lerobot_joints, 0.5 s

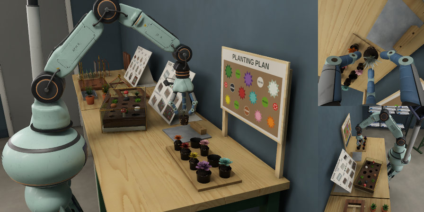R joints 7 32 92 0 50 -13, 536 -66 166, 1 -1 -100, 99 10 1, 51, tips 0 -34 146, 29 17 146, -29 17 146. Torso joints 317. Base. Camera 60 -1293 626, 27 91 -32, 95 -30 -4
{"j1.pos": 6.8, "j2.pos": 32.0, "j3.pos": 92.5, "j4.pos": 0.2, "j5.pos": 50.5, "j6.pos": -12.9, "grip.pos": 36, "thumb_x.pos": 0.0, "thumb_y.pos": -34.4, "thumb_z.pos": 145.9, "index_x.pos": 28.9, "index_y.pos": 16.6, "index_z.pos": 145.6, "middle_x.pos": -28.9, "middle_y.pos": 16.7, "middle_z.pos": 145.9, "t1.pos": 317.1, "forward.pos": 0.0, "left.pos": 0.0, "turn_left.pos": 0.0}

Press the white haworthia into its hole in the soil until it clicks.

{"j1.pos": -4.3, "j2.pos": 21.9, "j3.pos": 103.5, "j4.pos": -0.2, "j5.pos": 50.2, "j6.pos": 2.6, "grip.pos": 26, "thumb_x.pos": 0.0, "thumb_y.pos": -20.7, "thumb_z.pos": 141.8, "index_x.pos": 11.3, "index_y.pos": 6.5, "index_z.pos": 138.7, "middle_x.pos": -10.4, "middle_y.pos": 6.6, "middle_z.pos": 138.9, "t1.pos": 317.1, "forward.pos": -0.1, "left.pos": 0.0, "turn_left.pos": 0.0}
